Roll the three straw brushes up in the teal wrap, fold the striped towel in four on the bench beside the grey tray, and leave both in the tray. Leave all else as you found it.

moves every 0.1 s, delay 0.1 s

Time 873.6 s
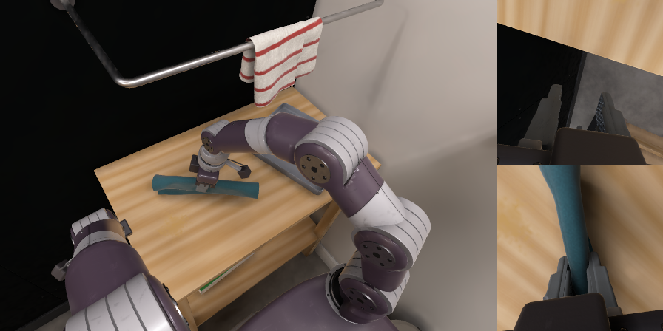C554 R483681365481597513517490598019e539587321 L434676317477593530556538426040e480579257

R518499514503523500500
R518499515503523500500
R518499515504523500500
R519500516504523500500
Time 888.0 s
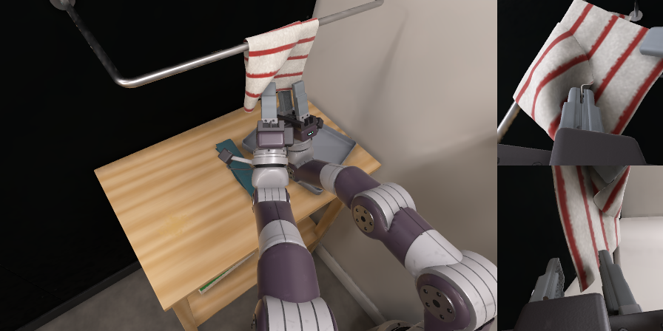C554 R530605389472412538552453428040e571619314 L515597371493448585506585552002e520596259

R500497499
R499497499500500500461
hold
hold
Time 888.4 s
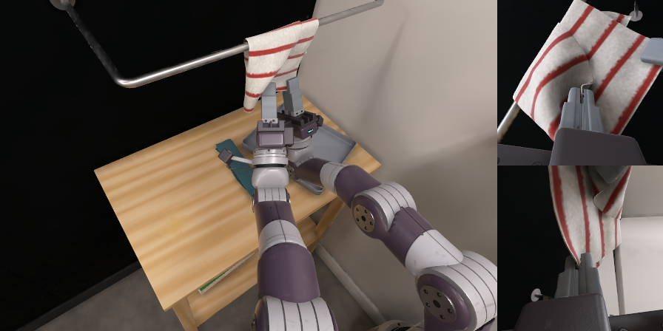C554 R530604389472412538552453428002e571619314 L516597371493448585506585552002e520596259

R500498498
hold
hold
hold
R501503488498500500500 L496504485498504494500
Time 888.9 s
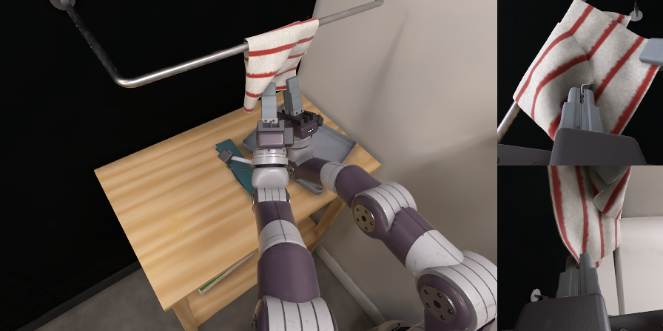C554 R530604389472412538552453429002e571619314 L516597371493448585506585552002e520596259

R502508477495500500500 L492510472497508488500
R502510467493500499500 L489513461496510482500
R501512465492500497500 L487516457495511478500
R500513467491500496500 L484516459496511473500
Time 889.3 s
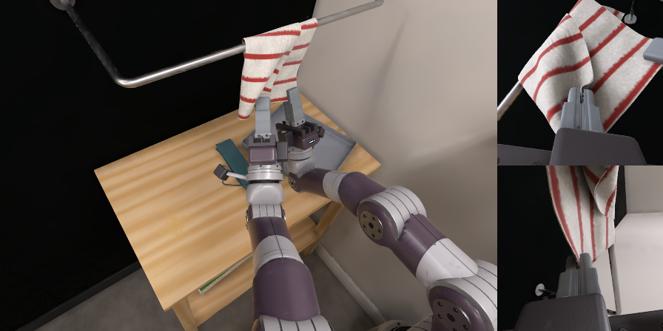C554 R530609377471417547551444434002e572612305 L511603356494456590533584543002e517589248

R498513471489499495500 L482516464496511469500
R496512475489498493500 L481515468497510468500
R495510477490498492500 L482513470499509467500
R495509479490498492500 L482512472500508467500
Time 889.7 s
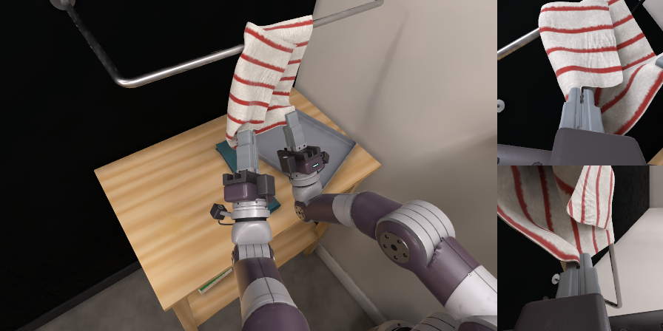C554 R529614368464427558547432444002e575605294 L504609344490464593569565532002e516585237

R495508481490497492500 L482511474500507467500
R494508482489497491500 L481511476500505466500
R493507484489497490500 L480510477500504466500
R493506485490497490500 L480509478501503466500
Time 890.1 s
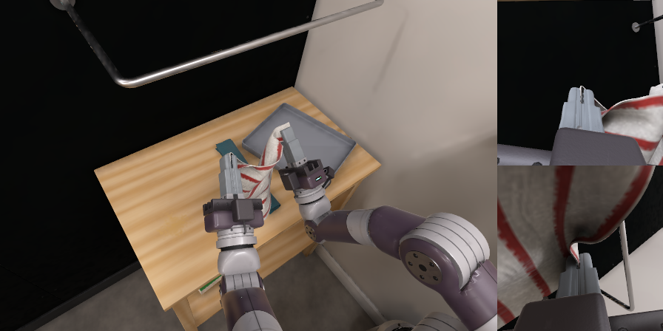C554 R526618360453443567539418458002e579597285 L495614334482473595594523524002e515582229

R492506486490497490500e506491488 L480508479501502467500e496479499
R491505487490497490500 L479508481502501466500
R491505489489497490500 L479509483502500466500
R490505489490497490500e503486492 L478509483503499466500e499492489
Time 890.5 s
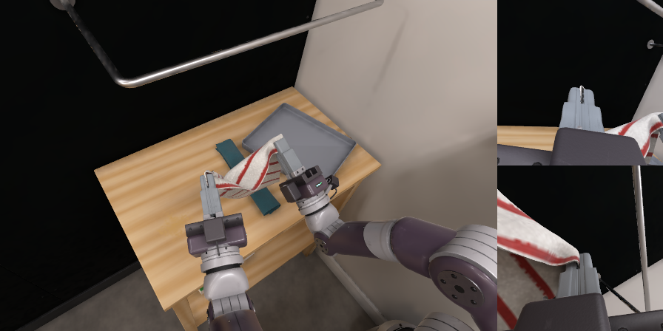C554 R522622354442464573527407475002e582589279 L485619325473485595592468521002e513575226

R490504488490496490500 L478507482503498467500e499491489
R490504489490496489500e505487493 L478507484504496467500e500492490
R490504491490497489500e504491494 L478506484504495467500e500492490
R489505492490497488500 L478507485505494467500
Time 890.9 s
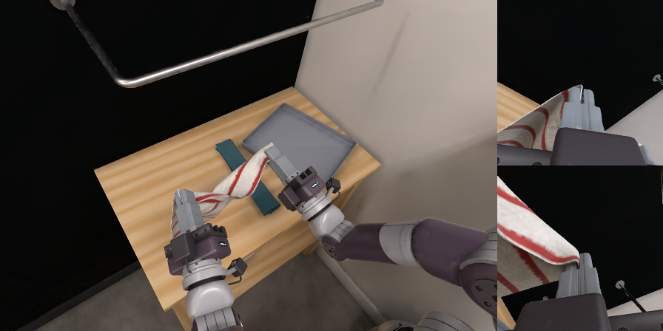C554 R517624350435483574514401490002e584581274 L475622318464497593564427523002e513572222

R489503491490497488500 L478507485506493467500
R490503491491496489500 L478507485506492468500
R490504491491496489500 L478506485507492468500
R490504492491497489500 L479505486507491469500
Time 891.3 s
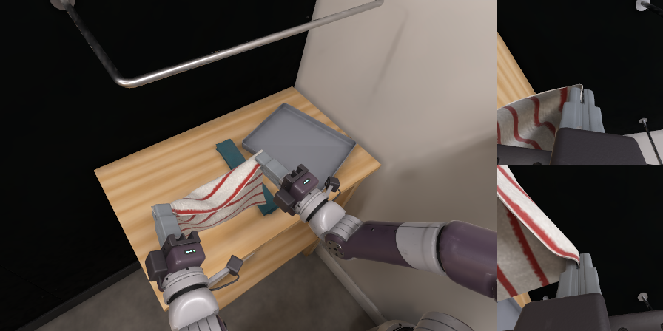C554 R513626347430503572499400503002e588576269 L466625312456508589525406521002e513570217

R491503492492497490500 L481506487507491472500
R495502495495498494500 L489503492504494484500
R498500498 L496500497502497494500
hold
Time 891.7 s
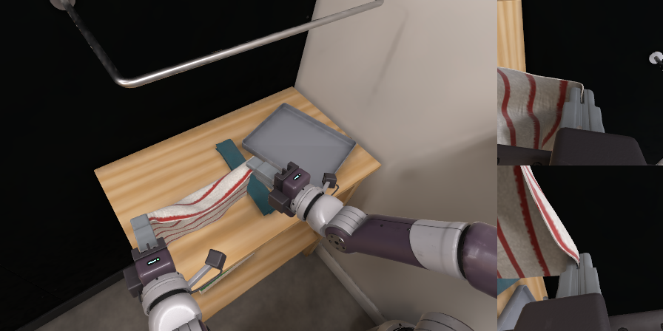C554 R510627344429518569488402512002e589574267 L460627308451517586492402515002e513570215

hold
hold
hold
R501500500 L502500500
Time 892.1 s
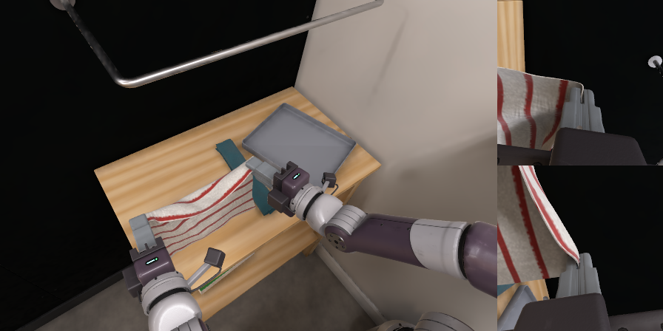C554 R509627344429517569488402512002e589574267 L460627309451517585491402515002e513570216

R502501501 L502500501
hold
hold
hold
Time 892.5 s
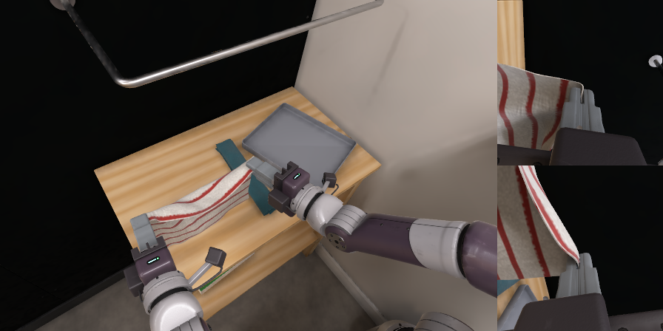C554 R510627345429517569488402512002e589574267 L460627309451517585491402515002e513570216

hold
hold
hold
hold
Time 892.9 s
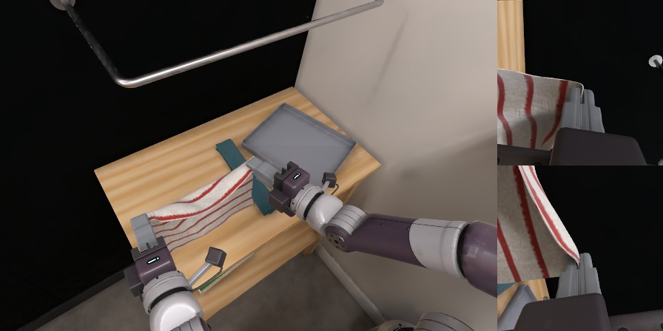C554 R510627345429517569488402512002e589574267 L460627309451517585491402515002e513570216

R496510508499501499500e487499513 L493511507498500499500e500499500
R491522518498502498500e474501526 L485523515497499499500e482507527
R485532528497502497500 L476532523497498498500e474508540
R481536534496502496500 L472536528496498497500
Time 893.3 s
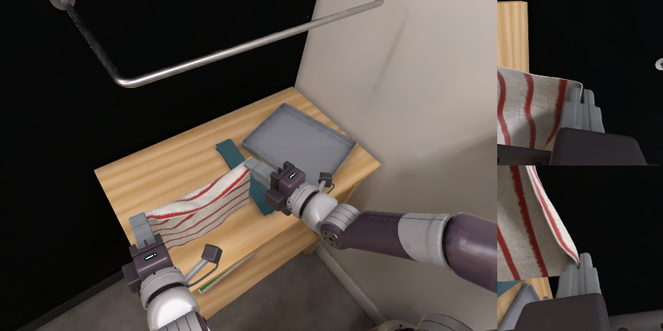C554 R507633350431520569486402514002e580575277 L456634313450521584490402518002e507572226

R477535536496502495500 L471534531495498497500
R475530536496502496500 L471528534495499497500
R474528536497502496500 L472527535496499497500
R474528536497502496500 L473528535497499497500
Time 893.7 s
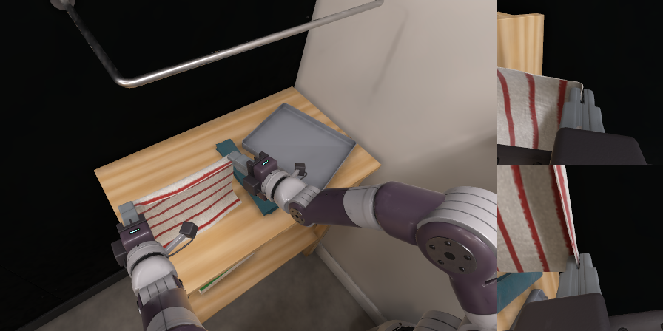C554 R497648366434529570481404521002e567584292 L443648328450529582485404525002e496582243

R474532535497501497500 L473531535497499498500
R475533533498501498500 L474533533497499499500
R478533529498501498500 L477533529498500499500
R481531526498501498500 L480531525498500498500
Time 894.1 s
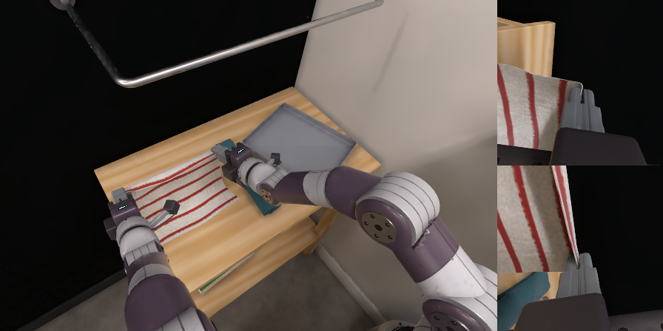C554 R485664384437535569476406526002e557598305 L431664345450535579482406530002e488596257

R484528522498501499500 L483528521
R487524518499501499500 L487522518499499499500
R493513510 L493513510
hold
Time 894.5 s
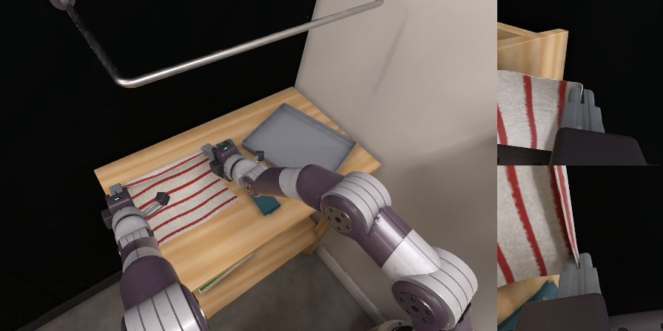C554 R479674392438538569475407528002e552610311 L426674353450538578479407531002e483607263

hold
L501498498
hold
L499500500499500500500
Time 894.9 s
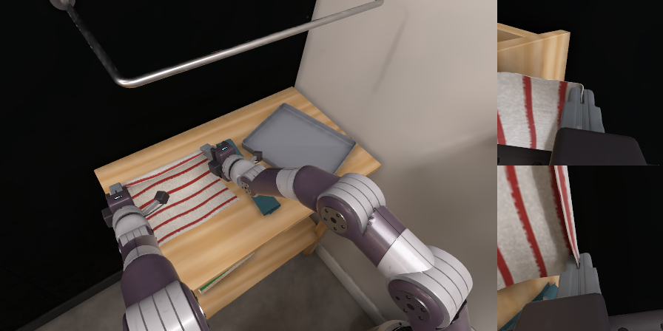C554 R479674392438537569475407528002e552610311 L425674353450537578480407531002e483607264

R500499500
hold
R501499500
R501499500
hold
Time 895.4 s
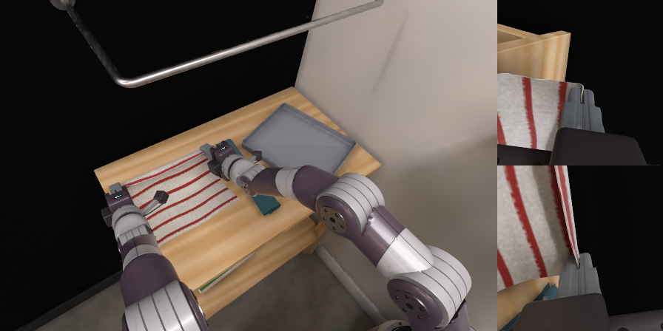C554 R479674392438537569475407528002e552610311 L425675353450538578480407532002e483607264

hold
hold
R508500490494500494500 L509500490494500496500
R516502482488500489500 L517502480487501491500
R521502477485500486500 L521502475483501488500
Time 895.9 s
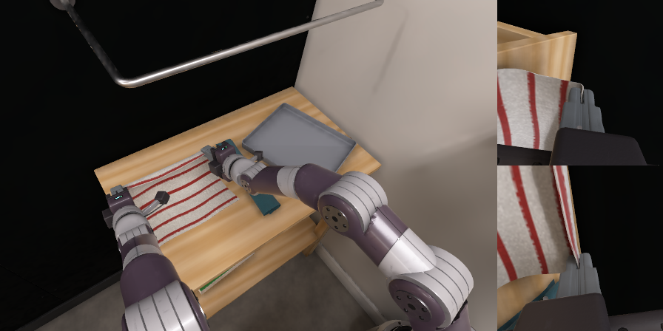C554 R483675387443550565466414538002e553605309 L430675348454551573473414543002e485603261

R522505475483500484500 L522505474481501487500
R521511476483500484500 L522511475480501487500
R520516477483499484500 L521515475480501487500
R519520478483500484500 L521519476480501487500
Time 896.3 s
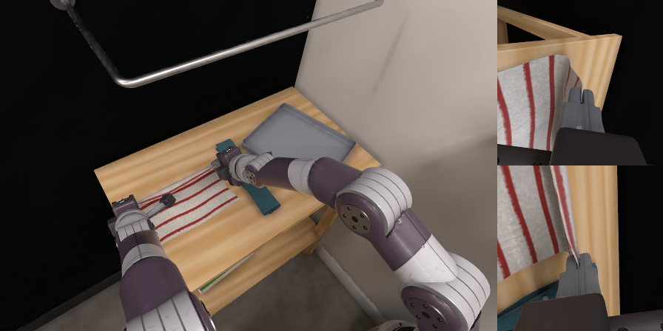C554 R490680378454573550451432554002e556598306 L437680338465574558461432563002e488596258

R518521478483500484500 L521521477481501488500
R517522481485500485500 L517523479483500489500
R514521484487499487500 L514522483484500490500
R511519487488500489500 L512520487486501491500
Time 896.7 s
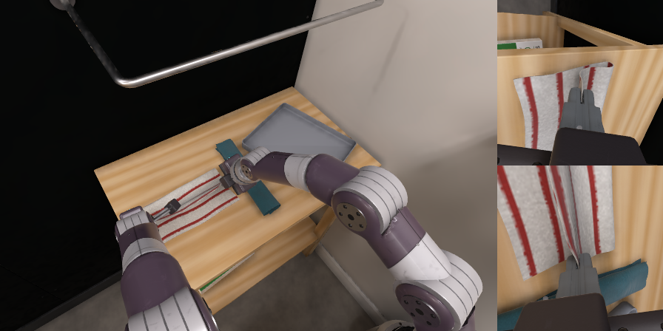C554 R497689370471590532439457567002e554600308 L444689330478591536453457577002e487597260

R509516490490500491500 L509517490489501493500
R506509494495500494500 L506511494494500496500
R504504496498500498524 L503505496498500499524
R503498496 L503499496
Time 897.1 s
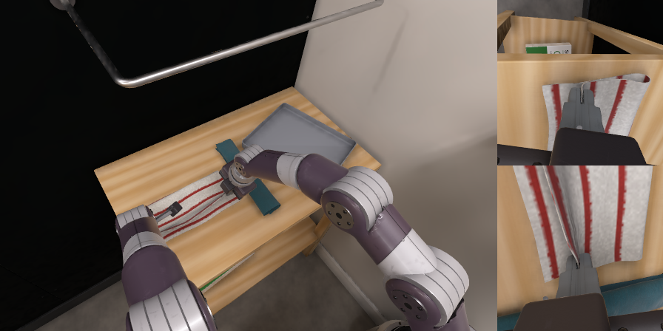C554 R499694367479595523436469571004e552603310 L447695327484595527451469582006e486601262

R503496496 L503495496
R502496497 L502495497
hold
hold
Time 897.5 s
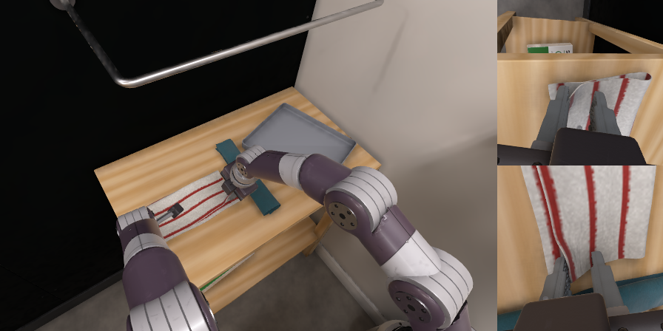C554 R500693366479595523436469571026e553602309 L447694326484595527451469582026e487599261

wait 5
R501499499
hold
hold
hold
R503488495499500499500 L503489496499500499500
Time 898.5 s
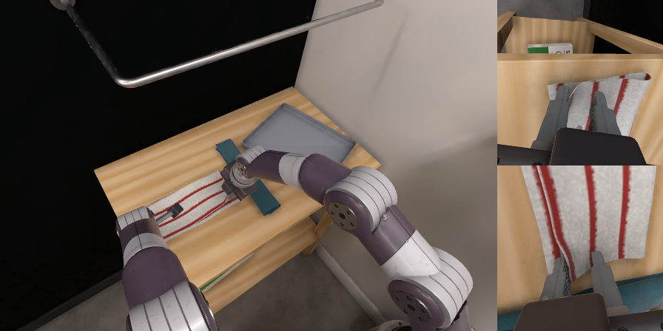C554 R500693366479595523436469571026e553602309 L447694326484595527451469582026e487599261

R505478492498500498500 L506479492497500498500
R505474487497503499500 L506473488497501499500
R504477483496508500507 L504474485497503500500
R499482478494516502500 L499479480497506501500
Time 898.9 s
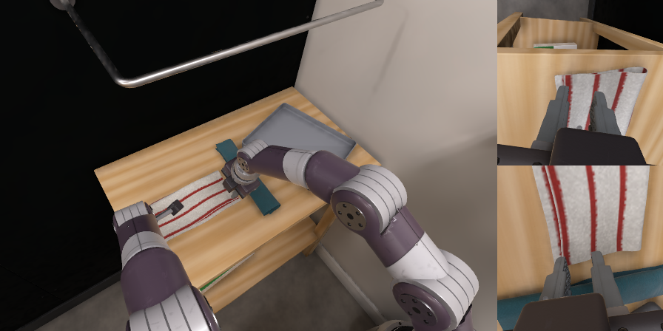C554 R502683361481596520440473575026e555596305 L449684322486596523453473584026e489593257

R495489474493523504513 L496485476497508501500
R493494473493526505500 L494488476497508502500
R492497473494526505505 L493490476497508503503
R493498473493526505500 L493491476498508503500
